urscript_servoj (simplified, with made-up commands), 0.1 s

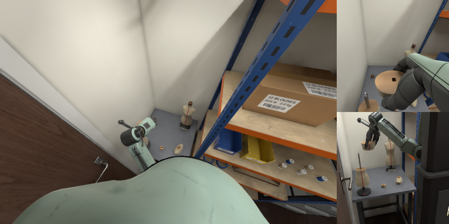R joints -58 -1 131 -34 -98 76, 406 320 410, 18 38 -91, 91 -41 1, 73, tips 20 10 149, 28 101 150, 5 105 150, -17 101 146. Torso joints 833. Base. Head 21 52. Camera 99 27 1085, 57 22 -79, 36 -93 0
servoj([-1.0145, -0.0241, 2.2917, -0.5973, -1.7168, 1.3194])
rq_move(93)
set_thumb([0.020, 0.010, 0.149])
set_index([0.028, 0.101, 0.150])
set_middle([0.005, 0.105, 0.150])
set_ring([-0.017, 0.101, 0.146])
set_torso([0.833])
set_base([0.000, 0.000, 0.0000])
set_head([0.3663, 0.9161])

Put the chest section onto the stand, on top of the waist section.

servoj([-1.0652, 0.0000, 2.2851, -0.6430, -1.7904, 1.3670])
rq_move(126)
set_thumb([0.019, 0.038, 0.145])
set_index([0.027, 0.088, 0.149])
set_middle([0.006, 0.094, 0.149])
set_ring([-0.016, 0.097, 0.146])
set_base([0.000, 0.000, 0.0003])
